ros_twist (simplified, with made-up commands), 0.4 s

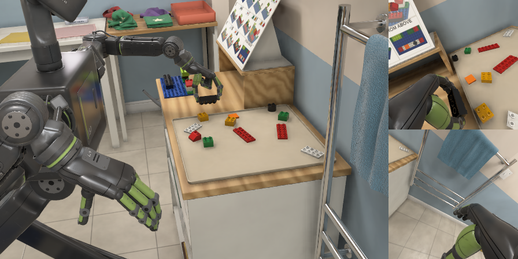R 240 -440 243, 0 0 -100, 100 0 0, 96, tips 15 -12 123, 21 106 124, 4 106 125, -13 107 122, -28 104 102. L 406 433 63, 4 -27 -96, -98 -21 2, 58, tips 15 -11 124, 24 -84 126, 6 -84 125, -10 -43 56, -22 -42 51. Base. Camera 391 -976 679, -3 88 -47, 100 0 -6

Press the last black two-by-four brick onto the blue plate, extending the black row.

right_twist: {linear: {x: -0.001, y: 0.000, z: 0.000}, angular: {x: 0.00, y: 0.00, z: 0.00}}
right_gripper: {position: 0.096}
right_thumb: {thumb_x: 0.000, thumb_y: 0.000, thumb_z: 0.000}
right_index: {index_x: 0.000, index_y: 0.000, index_z: 0.000}
right_middle: {middle_x: 0.000, middle_y: 0.000, middle_z: 0.000}
right_ring: {ring_x: 0.000, ring_y: 0.000, ring_z: 0.000}
right_little: {little_x: 0.000, little_y: 0.000, little_z: 0.000}
left_twist: {linear: {x: -0.140, y: 0.066, z: -0.047}, angular: {x: -0.95, y: -0.42, z: 0.05}}
left_gripper: {position: 0.044}
left_thumb: {thumb_x: 0.000, thumb_y: 0.000, thumb_z: 0.000}
left_index: {index_x: 0.000, index_y: 0.000, index_z: 0.000}
left_middle: {middle_x: 0.000, middle_y: 0.000, middle_z: 0.000}
left_ring: {ring_x: 0.000, ring_y: 0.000, ring_z: 0.000}
left_little: {little_x: 0.000, little_y: 0.000, little_z: 0.000}
cmd_vel: {linear: {x: 0.000, y: 0.000}, angular: {z: 0.000}}
